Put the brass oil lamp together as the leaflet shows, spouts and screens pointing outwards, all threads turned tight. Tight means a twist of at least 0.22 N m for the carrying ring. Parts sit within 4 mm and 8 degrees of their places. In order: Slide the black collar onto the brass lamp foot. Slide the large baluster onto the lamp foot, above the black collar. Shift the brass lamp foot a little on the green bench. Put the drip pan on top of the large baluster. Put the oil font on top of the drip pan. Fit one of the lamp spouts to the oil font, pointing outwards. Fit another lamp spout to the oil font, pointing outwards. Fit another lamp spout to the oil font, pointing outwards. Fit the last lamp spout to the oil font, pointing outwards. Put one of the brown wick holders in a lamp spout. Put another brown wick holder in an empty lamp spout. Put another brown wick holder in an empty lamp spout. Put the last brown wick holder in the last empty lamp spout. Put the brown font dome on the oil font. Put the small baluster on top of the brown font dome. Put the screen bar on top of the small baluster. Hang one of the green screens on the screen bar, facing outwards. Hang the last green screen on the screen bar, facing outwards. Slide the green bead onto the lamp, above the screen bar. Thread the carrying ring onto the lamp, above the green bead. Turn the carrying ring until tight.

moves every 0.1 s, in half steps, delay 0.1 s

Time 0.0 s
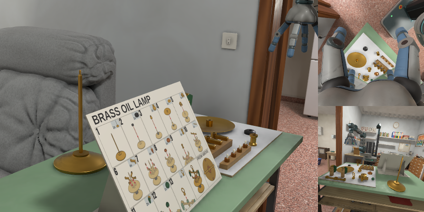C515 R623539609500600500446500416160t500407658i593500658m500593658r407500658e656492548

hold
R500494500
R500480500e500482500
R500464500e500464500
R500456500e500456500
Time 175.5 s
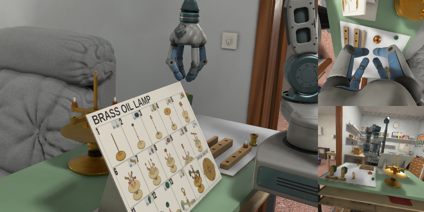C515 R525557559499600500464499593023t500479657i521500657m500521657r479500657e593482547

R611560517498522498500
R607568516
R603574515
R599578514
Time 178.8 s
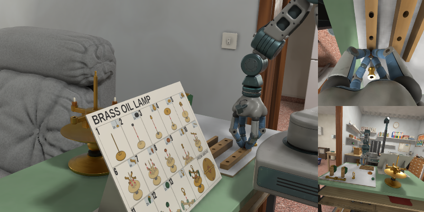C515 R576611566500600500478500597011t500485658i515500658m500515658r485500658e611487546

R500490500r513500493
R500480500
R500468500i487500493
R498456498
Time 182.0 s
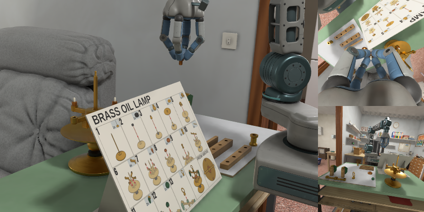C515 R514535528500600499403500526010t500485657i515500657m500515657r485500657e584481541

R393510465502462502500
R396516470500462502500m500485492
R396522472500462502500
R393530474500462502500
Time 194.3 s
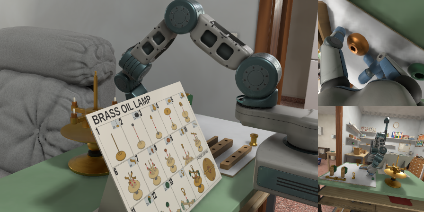C515 R506621577545589510441521578062t500406656i477500599m500487635r376500637e518511545

Rt500508502
Rt500508501
Rt500507501
Rt500508501
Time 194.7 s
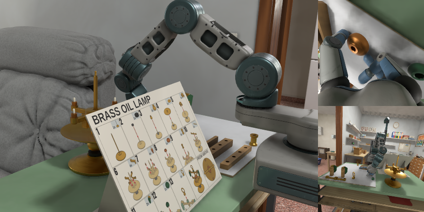C515 R506621577545589510441521578054t500414657i477500599m500487635r376500637e518511545

Rt500509501
Rt500509501
Rt500510501
Rt500511501
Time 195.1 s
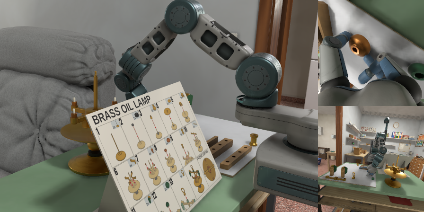C515 R506621577545589510442521578049t500420658i477500599m500488636r376500637e518511545

Rt500512501m500499499
Rt500513501m500497499
Rt500515501m500496498
Rm500495497
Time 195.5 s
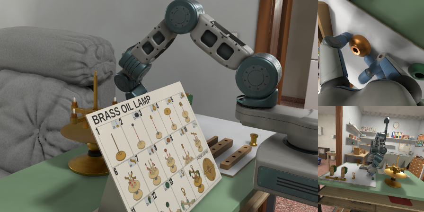C515 R506621577545589510442521578047t500422658i477500599m500489636r376500637e518511545

hold
hold
R500490500
R496474499500498500500
R488450497500492500500
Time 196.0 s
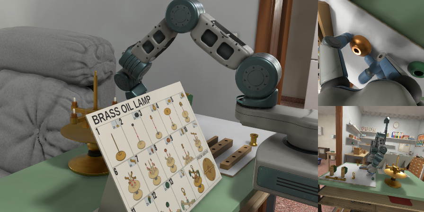C515 R506619577545589510441521578047t500425658i477500599m500491640r376500637e518510545

R477428495502482500500
R464410488502458502500
R451402481502436502500
R448406476502422502500
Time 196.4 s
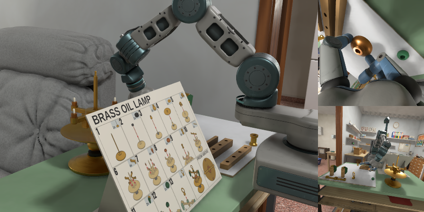C515 R500603575540590520425519563047t500426658i477500599m500492641r376500637e522503539

R450416474502416502500
R453420473502414502500
R452422469502414502500
R451424464499414504500
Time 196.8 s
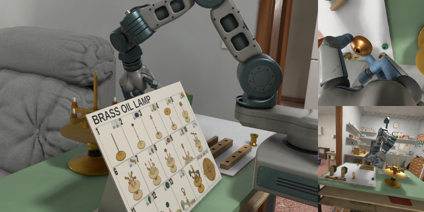C515 R489584570517590539402516506047t500426658i477500599m500492641r376500637e532492528

R451426462499414504500
R454428461499414504500
R452430456498414502500
R454432451496414501500
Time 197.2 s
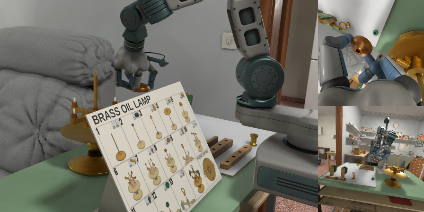C515 R477568561488591541418514445047t500426658i477500599m500492641r376500637e547485525

R457434447495412503500
R458438443495412503500
R459440437494414501500
R461446428494414499500
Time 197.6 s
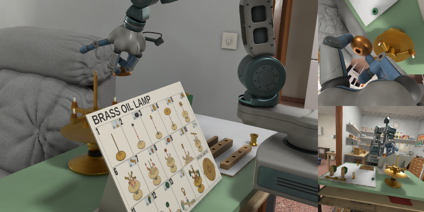C515 R467555549465591522469511406046t500426658i477500599m500492641r376500637e559482528

R465450420494418499500
R470460415496436499500
R476472417496458499500
R487490431496476499500
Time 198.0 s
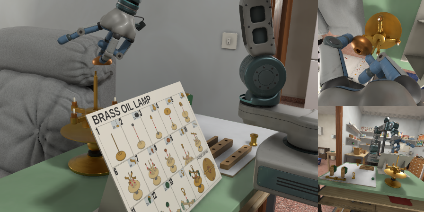C515 R460545531461592500521509403046t500426658i477500599m500492641r376500637e559482530

R495502458
R498504481498498502500
hold
R500500500
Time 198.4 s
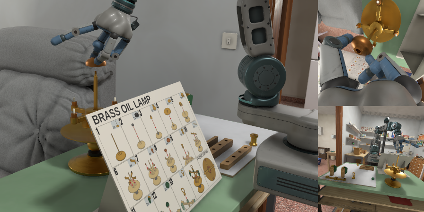C515 R459545522461592495528507404046t500426658i477500599m500492641r376500637e557483528

hold
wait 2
R500502500
R500506498502500502500
R500510498
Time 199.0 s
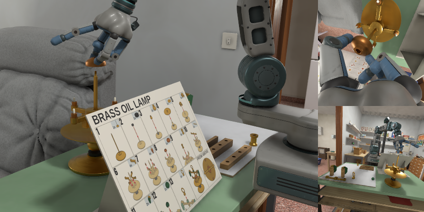C515 R459545523460592495528507404046t500426658i477500599m500492641r376500637e557483528

R500510498502500502500
R500510500502500502500
R502512500
R502510500
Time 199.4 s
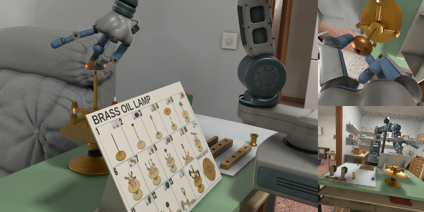C515 R459547522459591496528508404046t500426658i477500599m500492641r376500637e558482528

R502510500
R500512500502502500500
R500512500
R500510498
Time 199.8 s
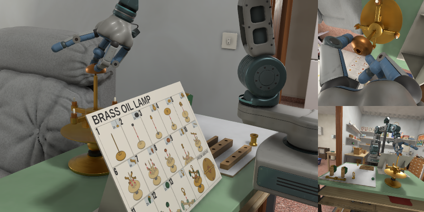C515 R459550522459591497528509404046t500426658i477500599m500492641r376500637e558482528

R500510500500500502500
R500510500
R502510500
R500510500
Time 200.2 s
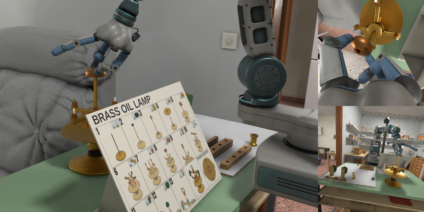C515 R459552522458591497527509404046t500426658i477500599m500492641r376500637e558482528

R500510500
hold
R500502500
hold
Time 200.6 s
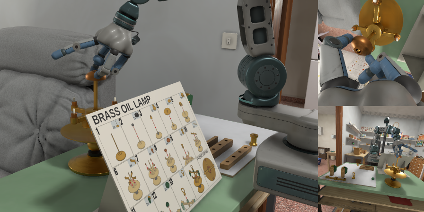C515 R459554522458591497527509404046t500426658i477500599m500492641r376500637e558482528

hold
R502508500
R502520500
R500536500
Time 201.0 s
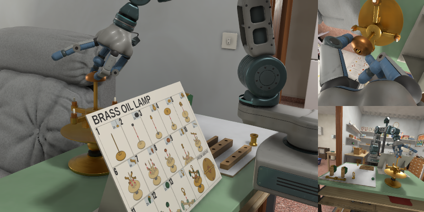C515 R459556522458591497527509404046t500426658i477500599m500492641r376500637e557483528

R500550500502500500500
R500562500
R500566500
R502558502
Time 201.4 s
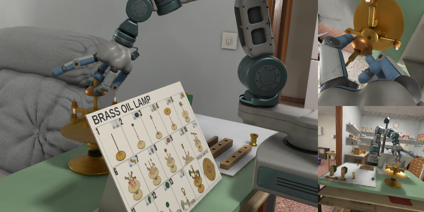C515 R459567522458591497528510404046t500426658i477500599m500492641r376500637e555483528

R502544502
R502530500
R500518500
R500508500
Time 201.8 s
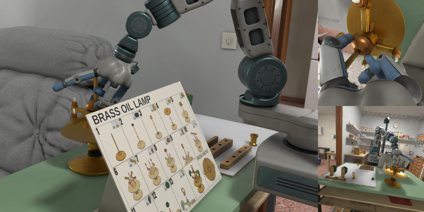C515 R459576522458591497527510404046t500427658i477500599m500492641r376500637e551484528

hold
hold
hold
Rt500493500m500504504
Rm500505505
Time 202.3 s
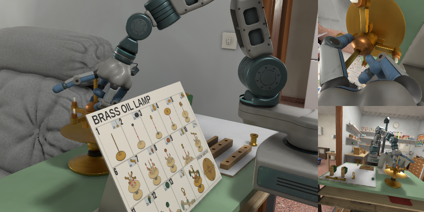C515 R459577522458591497527510404048t500425658i477500599m500492641r376500637e551485528

Rm500506506
Rt500493500m500506505
Rt500495500m500503503
Rm500499500
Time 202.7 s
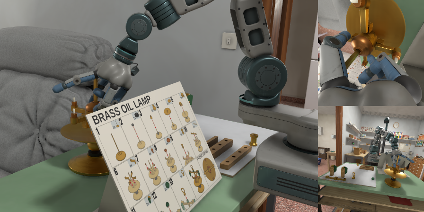C515 R459577522458591497527510404062t500417658i477500599m500498647r376500637e551485528

hold
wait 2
R501488496m500499500
R507474495
R528458496
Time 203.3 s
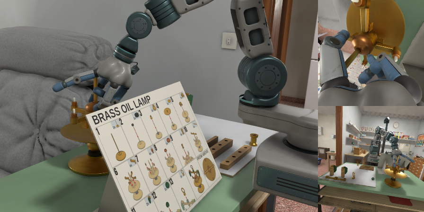C515 R459575522458591497527510404062t500415658i477500599m500497647r376500637e551484528

R550450497
R573448504
R585452513
R584464544499500496500
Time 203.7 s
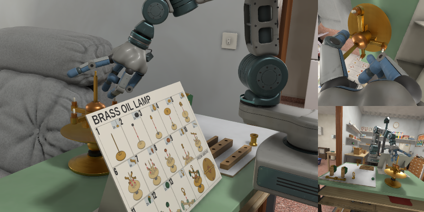C515 R471565522457590498527511404062t500415658i477500599m500496647r376500637e564481529

R576478571499500494500e573500533
R566488589500500492500
R565494593500502490500
R565500591501502488500
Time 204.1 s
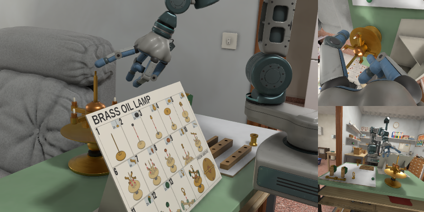C515 R487560538460592498527510404062t500415658i477500599m500496647r376500637e581481535

R566506589499502487500
R570510588499502487500
R574514582501502488500
R575518577501504488500
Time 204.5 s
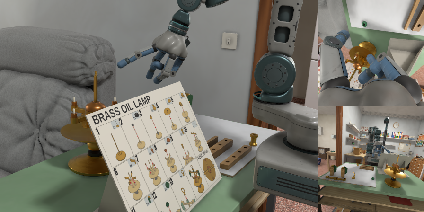C515 R502562557468595498527507404062t500415658i477500599m500496647r376500637e589481538

R578522573501504486500
R583526568501502486500
R587528561501502488500
R590532555501502488500
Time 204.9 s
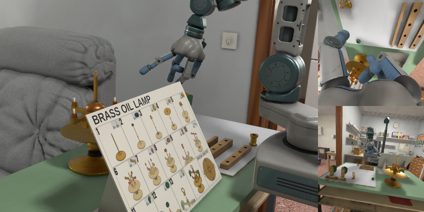C515 R519567572477597499526505403062t500415658i477500599m500496647r376500637e594481541

R591536549501504488500
R593538542501504488500
R597540534501502488500
R599542527501502486500
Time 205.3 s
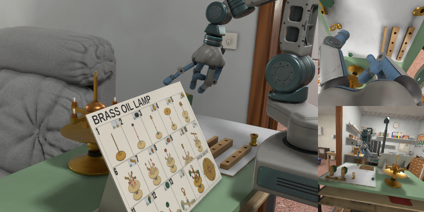C515 R540575583485599500524503403062t500415658i477500599m500496647r376500637e600481542

R598544520501502486500
R597546514501502488500e535500510
R597550506501504488500e543498518
R598550500500504490500e544500516
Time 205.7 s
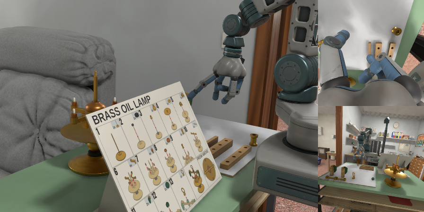C515 R564586587495600500522501403062t500415658i477500599m500496647r376500637e609481544

R594550495500502492500e542500512
R582548490e537502510
R569542487501500496500e529502507
R548532488e519502506
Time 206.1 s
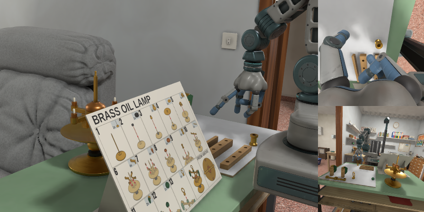C515 R581596586499600500521500402062t500415658i477500599m500496647r376500637e615481546

R528524492e511502507
R513514497
hold
hold
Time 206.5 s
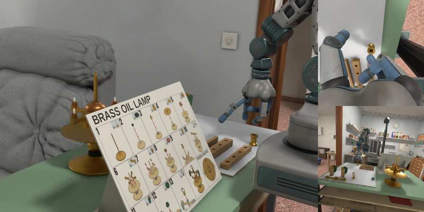C515 R586600584500600500522500402062t500415658i477500599m500496647r376500637e618481547

hold
Rt500510500i501500508m500508506r506500506
Rt500526503i505500512m500509503r513500510
Rt500529503i505500513r514500511
Rt500529500i506500513m500508502r514500510
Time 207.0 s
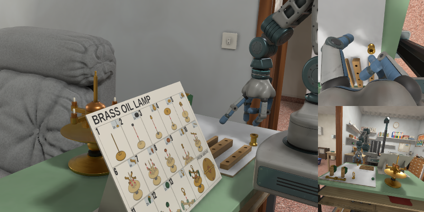C515 R586600584500600500521500402050t500433660i479500607m500503650r384500644e618481547

Rt500526497i507500512m500510503r515500509
Rt500522497i507500512m500510504r515500508
Rt500514498i508500511m500510503r516500507
Ri509500511m500511503r516500506
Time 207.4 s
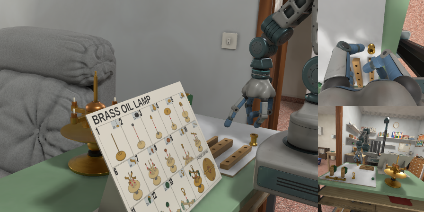C515 R586600584500600500521500402028t500466658i487500622m500513653r401500655e618481547

Ri509500511m500511503r516500506
Ri510500511m500511503r516500505
Ri511500510m500509502r517500504
Ri511500509r517500503
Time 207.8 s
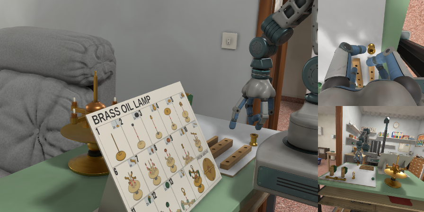C515 R586600584500600500521500402037t500470657i498500635m500526657r421500662e618481547

Ri494500500r494500497
Ri512500508r507500500
Ri513500508r517500501
Ri513500508r517500502
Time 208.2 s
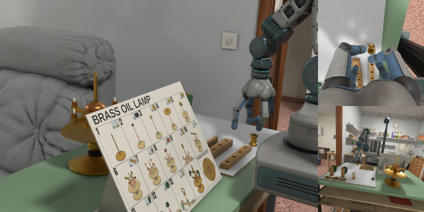C515 R586600584500600500521500402042t500470657i505500643m500530658r429500663e618481547

Ri514500507r517500500
Ri511500506r517500499
Ri510500505r516500499
Ri507500504r513500498
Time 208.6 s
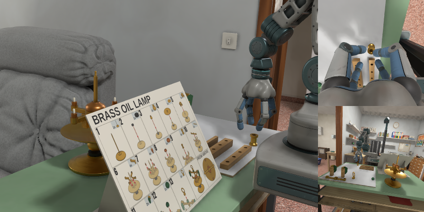C515 R586600584500600500521500402042t500470657i522500652m500530658r452500663e618481547

Ri505500504r509500498
Ri505500503r506500498
Ri504500503r505500498
Rr505500498
Rr504500498
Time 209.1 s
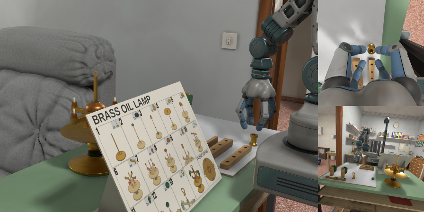C515 R586600584500600500521500402042t500470657i530500657m500530658r464500661e618481547

R500502498r504500497
R500512498
R502526500e491508521
R502542500e485514531
R502552498e478520534
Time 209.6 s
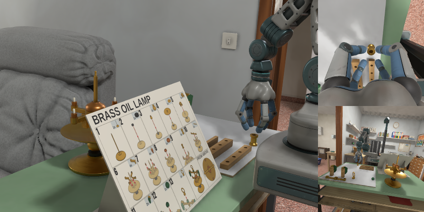C515 R586603584500600500521500402042t500470657i531500658m500530658r469500657e617482550

R500544498e482520527
R500530500
R502514500
R500504500
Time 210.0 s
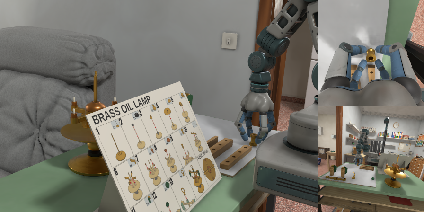C515 R586612584501600500521500402042t500470657i531500658m500530658r469500657e612486556

hold
hold
R500500500t500505500i494500500m500495500r505500500
hold
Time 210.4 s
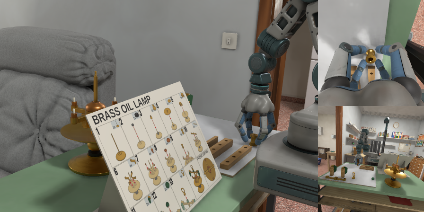C515 R586613584500600500521500402042t500470657i531500658m500530658r469500657e612486556

Rt500505500i494500500m500495500r505500500
Rt500505500i494500500m500494500r505500500
Rt500505500i494500500m500494500r505500500
Rt500505500i494500500m500494500r505500500
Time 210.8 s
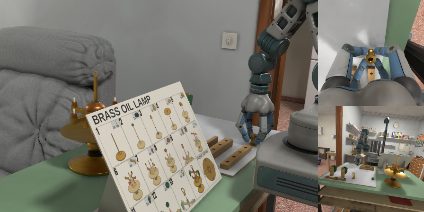C515 R586613584500600500521500402027t500477657i523500658m500523658r476500657e612486556

Rt500505500i494500500m500494500r505500500
Rt500505500i494500500m500494500r505500500
Rt500503500i494500500m500494500r505500500
Rt500503498i495500497m500495497r504500498
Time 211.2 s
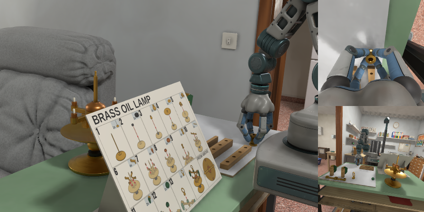C515 R586613584500600500521500402018t500481658i518500658m500518658r480500658e612486556

Rt500507496i489500493m500488493r510500494
Rt500511493i482500489m500482489r517500490
R500498500t500512494i482500490m500482490r518500491
R498488500r517500491
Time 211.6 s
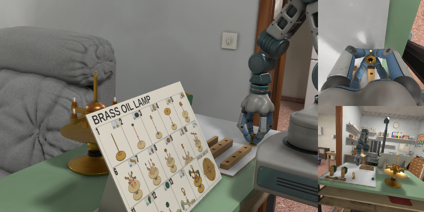C515 R586613584500600500521500402014t500483656i515500657m500516657r482500657e612486556

R496474501t500507497i488500494m500488494r511500495
R484456500e523494472
R469444499
R447436498t500508496i486500493m500486492r513500493
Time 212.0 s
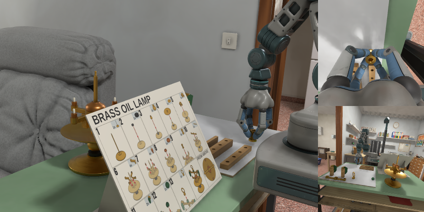C515 R585607584500600500521500402014t500483657i516500657m500516657r482500657e615485552

R423434497t500510495i484500491m500484491r515500492
R411436494498502500500t500511495i483500490m500482490r517500491
R410440490
R409444487500502500500i483500491
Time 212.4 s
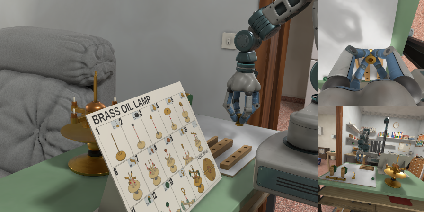C515 R570593583500600500521500402014t500483657i515500657m500516657r482500657e615483548

R405446485500502500500
R404448480
R404452478500502500500
R405452476
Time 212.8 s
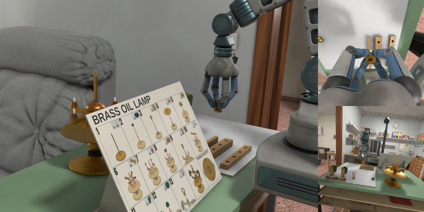C515 R550581579500600500519500402014t500483657i515500657m500516657r482500657e606483549

R405452474500502500500
R406454472
R406456470500502502500
R407456467
